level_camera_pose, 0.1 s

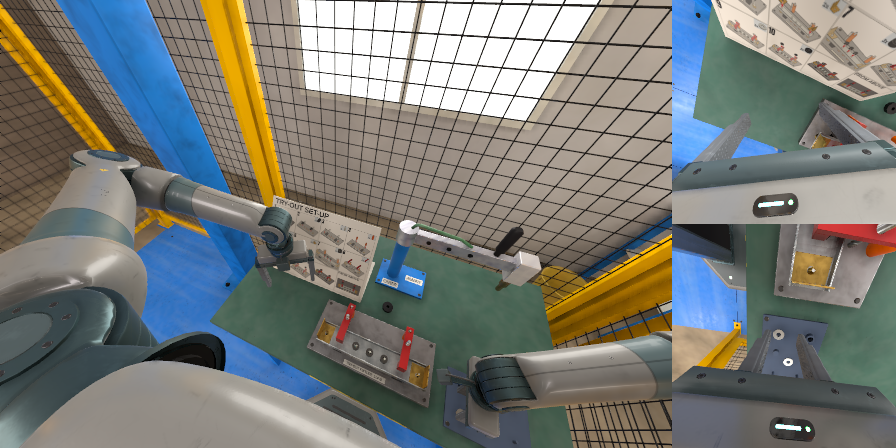R 323 736 50, 11 99 -6, 40 1 92, 48. L -147 655 363, 0 100 0, 99 0 15, 128. Base. Camera 1668, 0 73 68, 100 0 0
R581684263511599494540501592048 L463664341500600500599500515128 B500500500

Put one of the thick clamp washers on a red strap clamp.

R585688258501600500540500592048
